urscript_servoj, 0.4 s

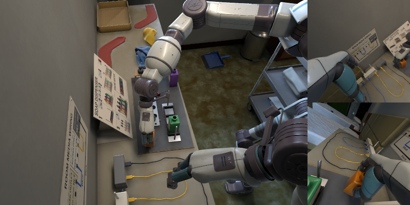R joints 105 25 -106 85 108 -38 -37, 718 82 106, -1 0 -100, 10 100 0, 44, tips 22 26 153, 34 90 154, 9 90 154. L joints 71 74 -14 124 77 -98 37, 567 414 513, 0 0 -100, -100 0 0, 119, tips 21 13 152, 30 -130 154, 6 -130 154. Torso joints 490. Base. Camera 686 579 1054, 1 -59 -81, -100 -2 0
servoj([1.8404, 0.4419, -1.8558, 1.4906, 1.8888, -0.6640, -0.6372]) # right
rq_move(161) # right
set_thumb([0.022, 0.026, 0.153]) # right
set_index([0.034, 0.090, 0.154]) # right
set_middle([0.009, 0.090, 0.154]) # right
servoj([1.2318, 1.2964, -0.2380, 2.1670, 1.3359, -1.7021, 0.6424]) # left
rq_move(0) # left
set_thumb([0.021, 0.013, 0.152]) # left
set_index([0.030, -0.130, 0.154]) # left
set_middle([0.006, -0.130, 0.154]) # left
set_torso([0.490])
set_base([0.000, 0.000, 0.0000])

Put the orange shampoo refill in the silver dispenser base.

servoj([1.9482, 0.4726, -1.8334, 1.5620, 1.9188, -0.7250, -0.5701]) # right
rq_move(193) # right
set_thumb([0.024, 0.055, 0.145]) # right
set_index([0.033, 0.076, 0.151]) # right
set_middle([0.008, 0.077, 0.150]) # right
servoj([1.2341, 1.2962, -0.2377, 2.1674, 1.3364, -1.7035, 0.6428]) # left
set_base([0.000, 0.000, 0.0001])
